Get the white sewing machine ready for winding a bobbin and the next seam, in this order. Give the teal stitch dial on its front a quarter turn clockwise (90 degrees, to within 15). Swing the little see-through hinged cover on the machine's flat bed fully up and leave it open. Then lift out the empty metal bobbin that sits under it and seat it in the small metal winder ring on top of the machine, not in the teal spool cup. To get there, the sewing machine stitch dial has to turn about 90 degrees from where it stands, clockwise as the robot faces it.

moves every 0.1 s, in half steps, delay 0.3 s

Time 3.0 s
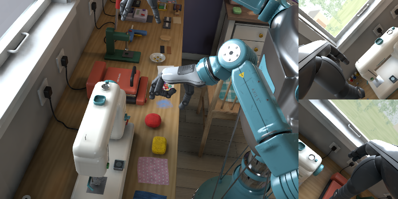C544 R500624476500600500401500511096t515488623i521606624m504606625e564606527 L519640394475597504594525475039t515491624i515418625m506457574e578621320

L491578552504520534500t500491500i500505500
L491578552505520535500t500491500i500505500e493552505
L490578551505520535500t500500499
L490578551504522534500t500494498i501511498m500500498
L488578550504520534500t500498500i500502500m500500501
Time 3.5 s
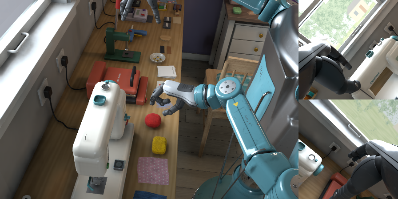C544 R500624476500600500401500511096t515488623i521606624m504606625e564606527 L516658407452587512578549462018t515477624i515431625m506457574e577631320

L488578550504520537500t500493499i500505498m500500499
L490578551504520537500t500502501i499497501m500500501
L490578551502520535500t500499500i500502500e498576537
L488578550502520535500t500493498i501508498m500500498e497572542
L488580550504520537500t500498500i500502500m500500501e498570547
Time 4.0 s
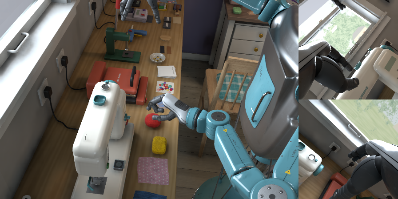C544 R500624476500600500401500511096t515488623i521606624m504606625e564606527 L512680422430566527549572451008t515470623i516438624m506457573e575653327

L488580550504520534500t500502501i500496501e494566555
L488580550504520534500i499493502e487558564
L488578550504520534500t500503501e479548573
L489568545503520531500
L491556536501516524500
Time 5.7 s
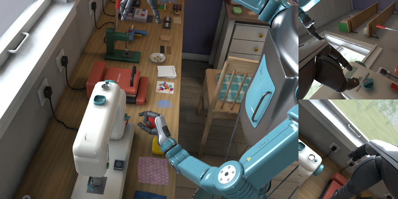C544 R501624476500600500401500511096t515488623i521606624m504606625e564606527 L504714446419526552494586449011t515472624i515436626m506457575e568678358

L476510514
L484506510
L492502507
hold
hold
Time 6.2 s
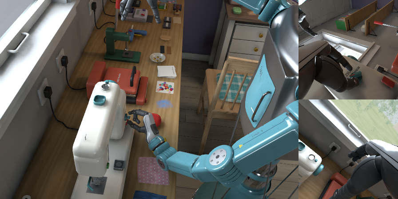C544 R500624476500600500401500511096t515488623i521606624m504606625e564606527 L494718452419526553494586449011t515472624i515436626m506457575e565679373

Lt500497500i500503500
Lt500494500i500505500
Li500505500
Lt500494500i501506500
Lt500499500i501506500
L497500500i501506500
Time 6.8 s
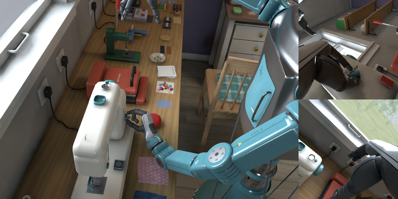C544 R500624476500600500401500511096t515488623i521606624m504606625e564606527 L493718453419526552495586449007t516470625i515439626m506457575e565679373

Lt499496499i500502499
Lt500489497i501508497m500500498
Lt501482495i502515494m500500497
Lt501478493i503519492m500500497
L497500500499500502500m500500497
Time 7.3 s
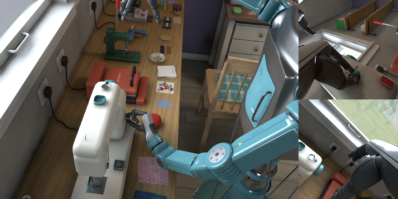C544 R501624476500600500401500511096t515488623i521606624m504606625e564606527 L494718453419526552494586449004t516469625i516443626m506457575e565679373

L497500500493500502500m500500497
L497500500485500503500m500500497
L496498502475500503500m500500497
L497496503465500505500
L497496503461500504500m500500497
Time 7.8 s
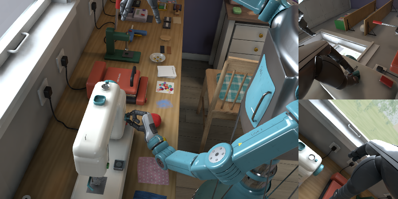C544 R501624476500600500401500511096t515488623i521606624m504606625e564606527 L494718453419527551494584446004t515468625i516442626m506456570e565678372

L497496503458500504500
L496496502458500504500
L496498502459500506500m500500497
L496498502461500504500
L496498502461500504500
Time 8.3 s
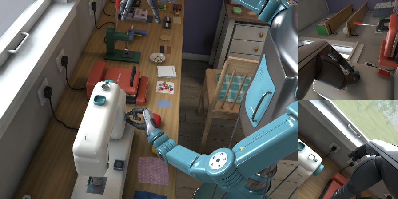C544 R501624476500600500401500511096t515488623i521606624m504606625e564606527 L494718453418538542492565425004t515468625i516442626m506456567e563674364

L495496503462500505500m500499498e494492495
L496496505465502505500
L498496506463502504500
L498498506461500504500
L498498506459500506500
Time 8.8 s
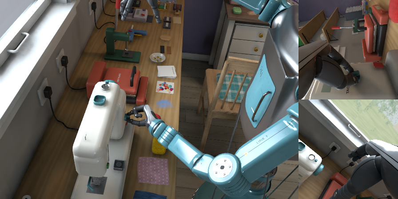C544 R501624476500600500401500511096t515488623i521606624m504606625e564606527 L494718453416547527490535407004t515467625i516442626m507456564e563673360

L496500505459500506500
L497500503458500504500
L497500503458500504500e464418563
L497500503458500504500
L497500503459500506500e483442566
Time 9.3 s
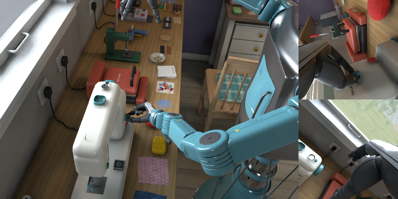C544 R501624476500600500401500511096t515488623i521606624m504606625e564606527 L494718454414550509489499401004t515468625i516442626m507455563e548650370

L496500502459500506500e492462555
L496500502461500504500e495476550
L496500502465500502500e498486540
L497500500472500503500e500496531
L497498500483500502500
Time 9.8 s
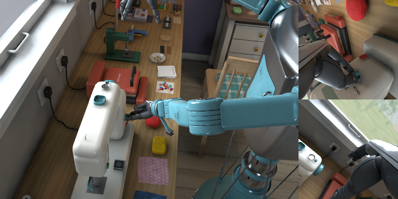C544 R501624476500600500401500511096t515488623i521606624m504606625e564606527 L494719454412546492489463408004t515467625i516442626m507455563e544638385

hold
hold
L500500500500500500500
hold
hold
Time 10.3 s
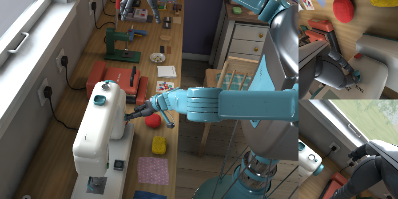C544 R500624476500600500401500511096t515488623i521606624m504606625e564606527 L494719454411543484490448415004t515467625i516441626m507455563e544636389

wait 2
Lt501482493i503518493m500500501
Lt501492496i502508496m500499503
Lt500502499i500496499m500501508
Lt500506500i500492500m500502509
Lt500507500i499492500m500501507
Lm500500505
Lt500502500
Li499500500
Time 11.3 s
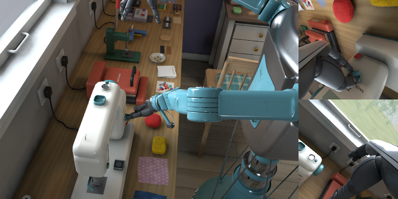C544 R500624476500600500401500511096t515488623i521606624m504606625e564606527 L494719454411543484490448415011t515471624i516435626m507457572e544636389

L504500498i500501500
L512498494e500506487
L519496487502498501500e500514472
L525500476506498499500e501522454
L520504460512498494500t500495500i500505500e504522431
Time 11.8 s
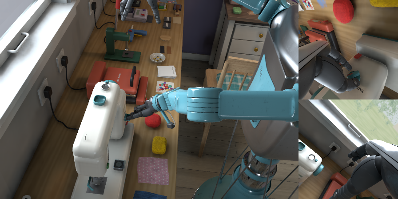C544 R500624476500600500401500511096t515488623i521606624m504606625e564606527 L495718454411543484490448415014t515474624i515433625m507456574e544637388

L511506439519498489500
L502510424524496486500t500495500i500505500
L497514415529496483500t500496500i501505500
L495516411531496481500t500499500i500502500
L495514411531496481500t500492498i501509498m500500498
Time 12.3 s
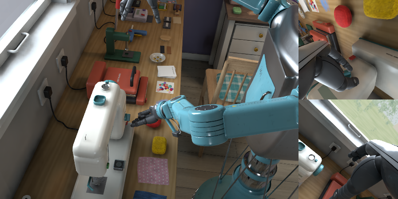C544 R500624476500600500401500511096t515488623i521606624m504606625e564606527 L499719444414549487489457410008t515470624i515437626m507456574e545641375

L494514413529496483500t500499500i500502500m499500500
L494516413529496483500t500493498i501508498m500500499
L493514420528498484500t500501501i500497501m500500501
L494512434523498488500t500501501
L497508456515498491500i499495501
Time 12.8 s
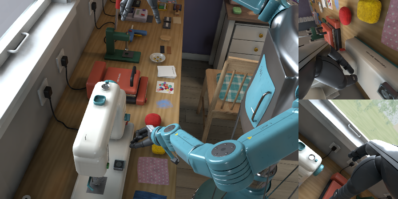C544 R500624476500600500401500511096t515488623i521606624m504606625e564606527 L498724422423564499488484402000t515464624i516444625m506456574e554645348

L499504479
hold
hold
hold
L497524500501500498500
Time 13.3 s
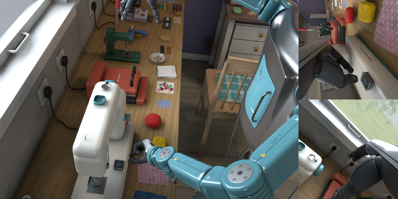C544 R500624476500600500401500511096t515488623i521606624m504606625e564606527 L497726410429570507489500401001t515465625i516442625m506456574e563649337

L494548498
L493554497
L490542500
L487526500
L487512500
L492500501
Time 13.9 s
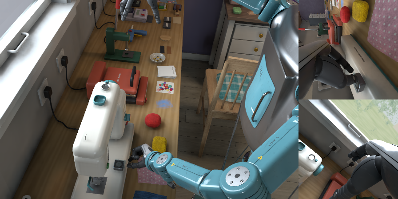C544 R500624476500600500401500511096t515488623i521606624m504606625e564606527 L496734410430571508489500401002t515465625i516441625m506456574e564657340

L493490502
L493480502
L492474501500500497500
L484468500501500493500
L480470502499500489500
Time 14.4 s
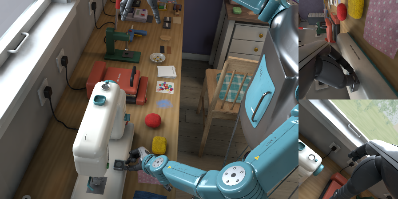C544 R500624476500600500401500511096t515488623i521606624m504606625e564606527 L494736410430571508489500401002t516465625i516441625m506456574e563657342

L475472503499500486500
L473476504499500486500
L475482503499500486500
L476486501497500487500
L482490501499500492500
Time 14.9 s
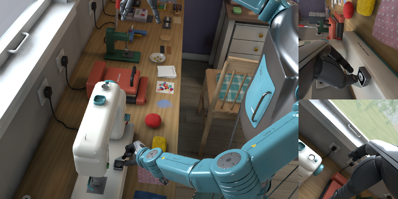C544 R500624476500600500401500511096t515488623i521606624m504606625e564606527 L490729410435575508489500401001t516465625i516441625m506456574e557647344

L487496503
L494500501
L497500500500498500500
L503502500498490499500
L507504501498480499500t499501500
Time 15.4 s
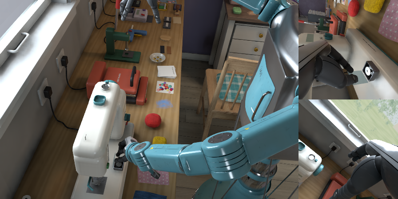C544 R500624476500600500401500511096t515488623i521606624m504606625e564606527 L485726411441581507489501401001t516465625i516441625m506456574e552640351

L512506502501472498500
L513506503501468498500
L513506503500466497500
L507506503500464497500
L502508504500464497500
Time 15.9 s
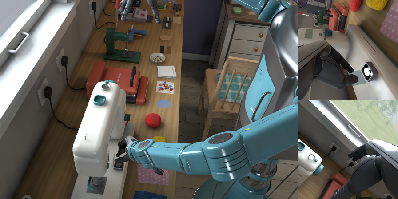C544 R500624476500600500401500511096t515488623i521606624m504606625e564606527 L486727411442581498505501400002t515465625i516441625m507456574e553641349

L499510504501466498500
L496508505501466498500e495516516
L495508506501466498500
L494504508501470498500
L496506505500474497500
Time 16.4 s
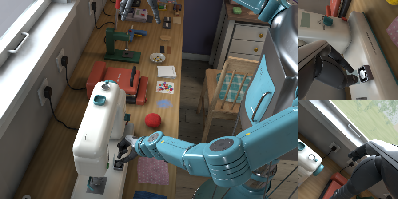C544 R500624476500600500401500511096t515488623i521606624m504606625e564606527 L487729411447583482532500405002t515466625i516441625m506456574e553644350

hold
L500502500500494500500
hold
hold
hold
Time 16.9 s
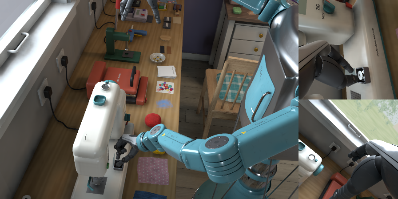C544 R500624476500600500401500511096t515488623i521606624m504606625e564606527 L487730412454584471554500416002t515466625i516441625m506456574e552647354

L500504500500502500500
L500512500
L500518500
L502518501
L502514501
L500508500
